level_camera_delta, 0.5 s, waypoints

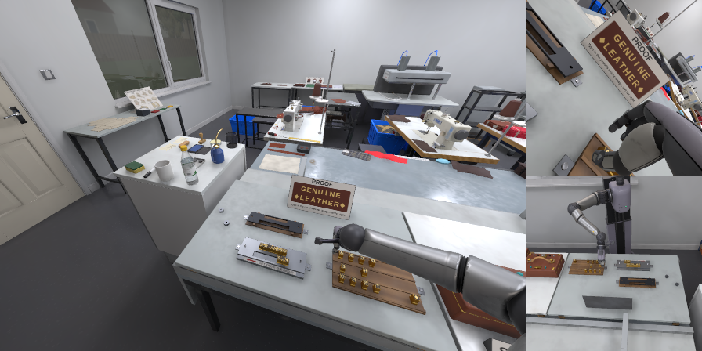R 256 588 408, 0 100 0, 31 0 95, 19, tips 13 18 105, 13 62 106, 5 37 62, -8 34 55. Base. Camera 671, 0 57 82, 100 0 0

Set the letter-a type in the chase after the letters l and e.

R547522505500500500499t500500500i500500500m500500500r500500500 B500500500
